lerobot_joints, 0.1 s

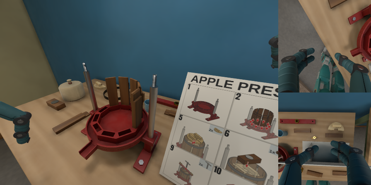R joints 109 92 -98 121 -88 74 -14, 423 -345 300, 21 -10 -97, -44 -90 0, 31, tips 0 -24 145, 12 24 147, -12 24 147. L joints 49 79 -49 131 -101 85 1, 323 280 162, 0 0 -100, 47 -88 0, 53, tips 0 36 146, 12 -34 147, -12 -35 147. Torso joints 482. Base. Head 0 28. Camera 199 0 345, 88 0 -47, 0 -100 0
{"right_j1.pos": 108.6, "right_j2.pos": 92.2, "right_j3.pos": -98.2, "right_j4.pos": 120.7, "right_j5.pos": -88.3, "right_j6.pos": 74.0, "right_j7.pos": -13.8, "right_grip.pos": 25, "right_thumb_x.pos": 0.0, "right_thumb_y.pos": -24.5, "right_thumb_z.pos": 145.0, "right_index_x.pos": 11.5, "right_index_y.pos": 23.7, "right_index_z.pos": 146.8, "right_middle_x.pos": -11.5, "right_middle_y.pos": 23.7, "right_middle_z.pos": 147.1, "left_j1.pos": 48.6, "left_j2.pos": 78.7, "left_j3.pos": -48.9, "left_j4.pos": 131.4, "left_j5.pos": -101.3, "left_j6.pos": 85.2, "left_j7.pos": 0.7, "left_grip.pos": 42, "left_thumb_x.pos": 0.0, "left_thumb_y.pos": 35.7, "left_thumb_z.pos": 145.9, "left_index_x.pos": 11.5, "left_index_y.pos": -34.5, "left_index_z.pos": 146.6, "left_middle_x.pos": -11.5, "left_middle_y.pos": -34.9, "left_middle_z.pos": 146.7, "t1.pos": 481.8, "forward.pos": 0.0, "left.pos": 0.0, "turn_left.pos": 0.0, "pan.pos": 0.0, "tilt.pos": 28.1}

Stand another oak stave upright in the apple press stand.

{"right_j1.pos": 103.4, "right_j2.pos": 94.0, "right_j3.pos": -99.6, "right_j4.pos": 116.5, "right_j5.pos": -87.8, "right_j6.pos": 70.4, "right_j7.pos": -0.1, "right_grip.pos": 25, "right_thumb_x.pos": 0.0, "right_thumb_y.pos": -24.6, "right_thumb_z.pos": 145.0, "right_index_x.pos": 11.5, "right_index_y.pos": 23.8, "right_index_z.pos": 146.7, "right_middle_x.pos": -11.5, "right_middle_y.pos": 23.8, "right_middle_z.pos": 147.0, "left_j1.pos": 48.6, "left_j2.pos": 78.6, "left_j3.pos": -48.9, "left_j4.pos": 131.3, "left_j5.pos": -101.3, "left_j6.pos": 85.3, "left_j7.pos": 0.7, "left_grip.pos": 42, "left_thumb_x.pos": 0.0, "left_thumb_y.pos": 35.7, "left_thumb_z.pos": 145.9, "left_index_x.pos": 11.5, "left_index_y.pos": -33.8, "left_index_z.pos": 146.9, "left_middle_x.pos": -11.5, "left_middle_y.pos": -34.6, "left_middle_z.pos": 146.8, "t1.pos": 481.7, "forward.pos": 0.1, "left.pos": 0.2, "turn_left.pos": 0.0, "pan.pos": 0.0, "tilt.pos": 28.1}
